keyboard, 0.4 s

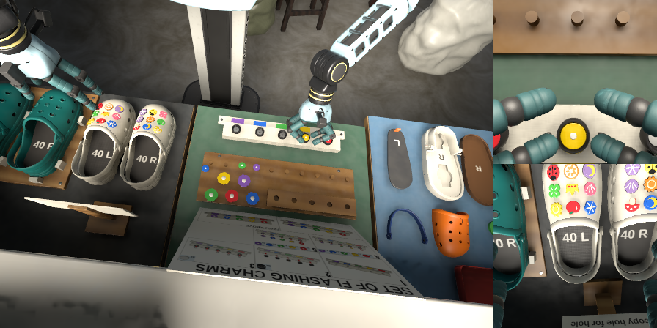R -353 470 328, 0 100 0, 99 0 -15, 112, tips 19 -66 131, 19 66 131, -19 66 131, -19 -66 131. L 220 669 325, -5 87 -49, -99 1 11, 23, tips 19 20 109, 19 -19 109, -19 -19 109, -19 19 109. Base. Camera 710, 6 93 35, 100 -6 0

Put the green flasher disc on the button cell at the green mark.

L> a36 r11 s17 i2
